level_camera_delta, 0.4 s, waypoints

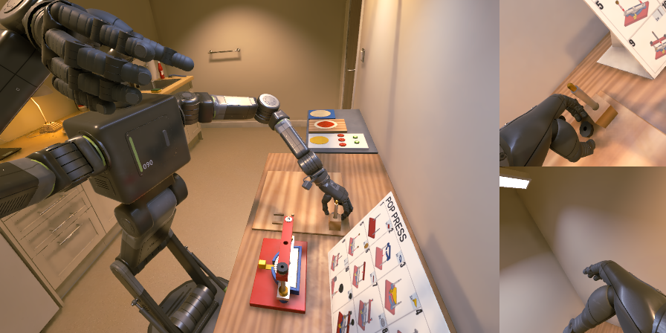R -83 31 263, 91 39 -11, -4 -18 -98, 96, tips 15 -12 123, 21 106 124, 4 106 125, -13 107 122, -28 104 102. L 258 686 768, 0 100 0, -89 0 46, 42, tips 16 -18 124, 24 -76 125, 6 -76 125, -10 -40 66, -21 -39 60. Base. Camera 716, -5 50 86, 100 10 0

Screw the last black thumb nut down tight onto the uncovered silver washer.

R500500500500500500500 L500500500500500500486t499492500i500509500m500507500r500500500l500500499 B500500500
